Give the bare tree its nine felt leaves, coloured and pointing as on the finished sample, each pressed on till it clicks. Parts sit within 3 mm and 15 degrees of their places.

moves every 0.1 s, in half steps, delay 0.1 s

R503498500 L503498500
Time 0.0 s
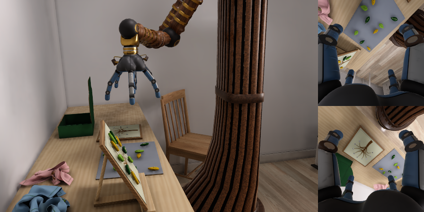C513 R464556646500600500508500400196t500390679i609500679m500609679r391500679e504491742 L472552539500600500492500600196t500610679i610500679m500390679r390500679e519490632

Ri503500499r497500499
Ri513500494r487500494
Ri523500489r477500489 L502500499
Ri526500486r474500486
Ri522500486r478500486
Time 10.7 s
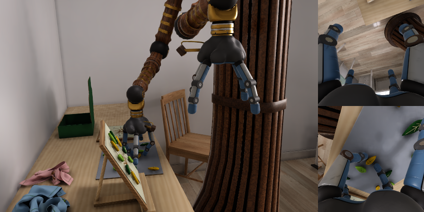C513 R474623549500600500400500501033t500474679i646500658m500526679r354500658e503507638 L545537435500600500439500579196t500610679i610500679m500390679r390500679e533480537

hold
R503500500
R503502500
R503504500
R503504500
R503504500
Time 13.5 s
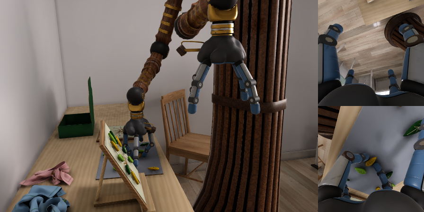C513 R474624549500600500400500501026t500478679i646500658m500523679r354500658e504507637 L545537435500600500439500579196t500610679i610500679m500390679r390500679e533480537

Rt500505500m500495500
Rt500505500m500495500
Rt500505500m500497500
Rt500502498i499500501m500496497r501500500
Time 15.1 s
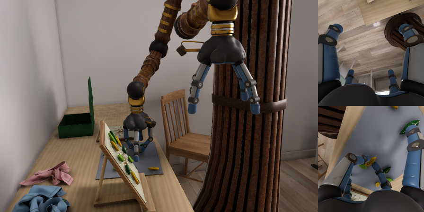C513 R474616550499600500400499500014t500484678i622500674m500517678r377500673e501505642 L545537435500600500439500579196t500610679i610500679m500390679r390500679e533480537

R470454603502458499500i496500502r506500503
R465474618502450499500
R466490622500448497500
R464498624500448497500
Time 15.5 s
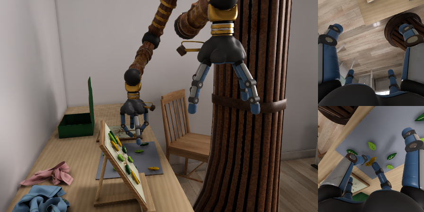C513 R468605570498600500404498472014t500484678i616500677m500517678r383500676e490491663 L545537435500600500439500579196t500610679i610500679m500390679r390500679e533480537

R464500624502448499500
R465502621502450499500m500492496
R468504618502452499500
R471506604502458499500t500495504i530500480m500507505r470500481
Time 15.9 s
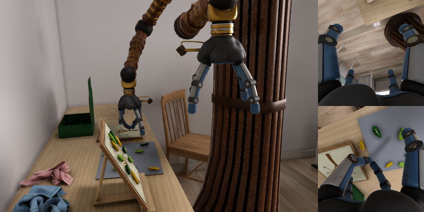C513 R460605598499600500422499437000t500491675i616500677m500508674r384500677e480473679 L545537435500600500439500579196t500610679i610500679m500390679r390500679e533480537

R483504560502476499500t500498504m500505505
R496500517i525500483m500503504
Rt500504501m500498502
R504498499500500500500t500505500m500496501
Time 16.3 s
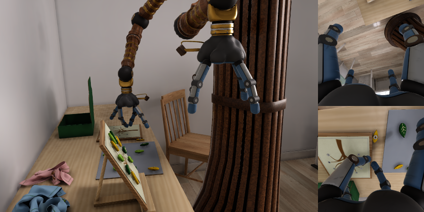C513 R456607612500600500437500422006t500488679i643500660m500513678r356500660e475463684 L545537435500600500439500579196t500610679i610500679m500390679r390500679e533480537

R504498499t500502500m500501500
R508498488t500491500m500507500
R513498470t500484500m500513500
R522496443500494500500t500484500m500514500
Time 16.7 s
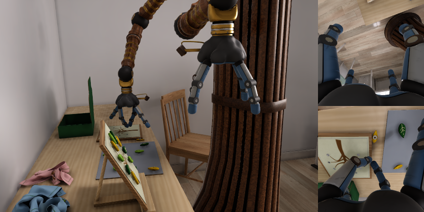C513 R456606611500600500437500422003t500490679i646500658m500513679r354500658e475464684 L545537435500600500439500579196t500610679i610500679m500390679r390500679e533480537

R531496423500482500500
R533496419500462500500
R531498426500440500500
R529498433500426500500e451502434
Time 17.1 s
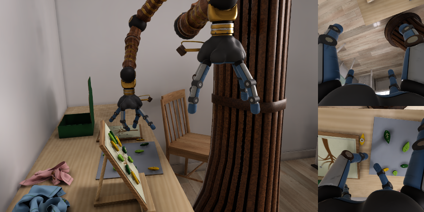C513 R462606596500600500450500413032t500474679i646500658m500526679r354500658e470468674 L545537435500600500439500579196t500610679i610500679m500390679r390500679e533480537

R526496438500424500500e458502436
R525496441500426500500e450492427
R525496441500424500500e464500434
R527498440500424500500e465500429
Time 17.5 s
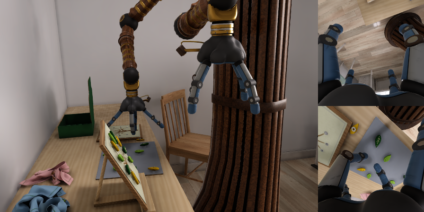C513 R467606581500600500506500400033t500474679i646500658m500526679r354500658e459467659 L545537435500600500439500579196t500610679i610500679m500390679r390500679e533480537

R527498440500426500500e460494421
R524496439500426500500e472500429
R524496439500426500500e479502430
R525498441500426500500e485504431
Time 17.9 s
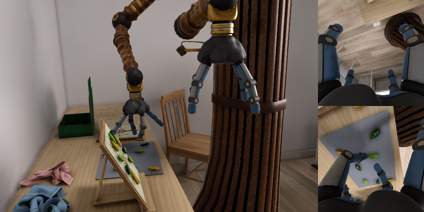C513 R472606568500600500561500421033t500474679i646500658m500526679r354500658e452467643 L545537435500600500439500579196t500610679i610500679m500390679r390500679e533480537

R525500441500424500500e480496419
R527500440499424498500e485500425
R524500439500426500500e490500424
R524500439498426501500e498506430
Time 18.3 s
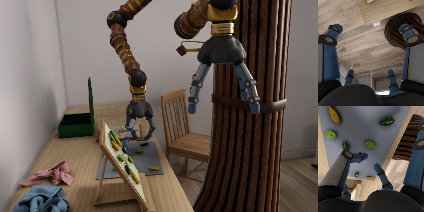C513 R477606554500600500595500469033t500474679i646500658m500526679r354500658e448467627 L545537435500600500439500579196t500610679i610500679m500390679r390500679e533480537

R526502438498426501500e503508434
R525504441500426500500e507510435
R525504441500424500500e505504429
R524506442500424500500e509506431
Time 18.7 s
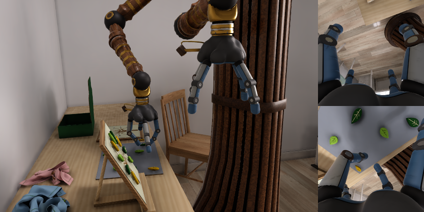C513 R482607541500600501596500527033t500474679i646500658m500526679r354500658e448468611 L545537435500600500439500579196t500610679i610500679m500390679r390500679e533480537

R524506439500426500500e513504430
R527510437497430500500e519508433
R528514431497434500500e523506422
R527514437500452500500e525506422
